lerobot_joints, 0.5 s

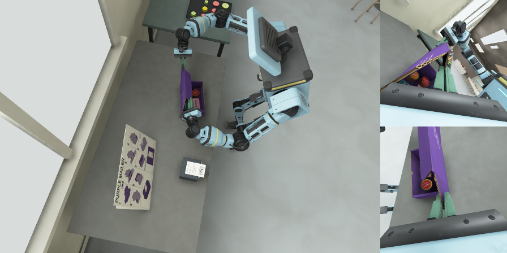R joints 115 37 -83 74 116 -74 -57, 613 -147 182, -1 59 -81, 100 1 -1, 6. L joints 69 22 -21 75 117 -79 -32, 584 104 191, -2 -100 -1, -77 1 64, 2. Torso joints 390. Base. Camera 765 807 1464, -12 -38 -92, -99 8 9
{"right_j1.pos": 115.1, "right_j2.pos": 36.8, "right_j3.pos": -83.1, "right_j4.pos": 73.7, "right_j5.pos": 115.9, "right_j6.pos": -73.7, "right_j7.pos": -56.8, "right_grip.pos": 6, "left_j1.pos": 69.0, "left_j2.pos": 21.9, "left_j3.pos": -21.0, "left_j4.pos": 74.6, "left_j5.pos": 117.4, "left_j6.pos": -78.6, "left_j7.pos": -31.8, "left_grip.pos": 2, "t1.pos": 390.5, "forward.pos": 0.0, "left.pos": 0.0, "turn_left.pos": 0.0}

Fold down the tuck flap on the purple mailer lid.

{"right_j1.pos": 115.1, "right_j2.pos": 36.8, "right_j3.pos": -83.1, "right_j4.pos": 73.8, "right_j5.pos": 115.9, "right_j6.pos": -73.7, "right_j7.pos": -56.8, "right_grip.pos": 7, "left_j1.pos": 68.9, "left_j2.pos": 21.4, "left_j3.pos": -20.6, "left_j4.pos": 74.0, "left_j5.pos": 117.4, "left_j6.pos": -78.8, "left_j7.pos": -35.2, "left_grip.pos": 0, "t1.pos": 390.6, "forward.pos": 0.0, "left.pos": 0.1, "turn_left.pos": 0.0}
